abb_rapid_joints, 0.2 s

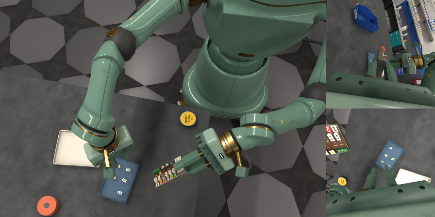R joints 108 38 -60 51 127 -131 25, 693 -361 927, 10 18 -98, 58 -81 -9, 24. L joints 88 -10 -46 64 66 -58 64, 703 -198 975, 50 -79 -36, -35 -57 74, 19. Torso joints 146. Camera 879 -215 1747, -40 -6 -92, -15 99 0
T_ROB_R: MoveAbsJ [108.4,37.6,-60.3,50.5,127.4,-131.4,24.7], vmax, fine, tool0;
T_ROB_R: g_MoveTo 23.8;
T_ROB_L: MoveAbsJ [88.4,-10.0,-46.2,64.2,65.6,-58.1,64.4], vmax, fine, tool0;
T_ROB_L: g_MoveTo 19.1;
Set_torso [145.8];

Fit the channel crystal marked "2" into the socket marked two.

T_ROB_R: MoveAbsJ [107.1,35.9,-59.1,48.7,124.3,-137.0,6.2], vmax, fine, tool0;
T_ROB_L: MoveAbsJ [88.4,-9.9,-46.1,64.2,65.6,-58.0,64.4], vmax, fine, tool0;
T_ROB_L: g_MoveTo 0.0;
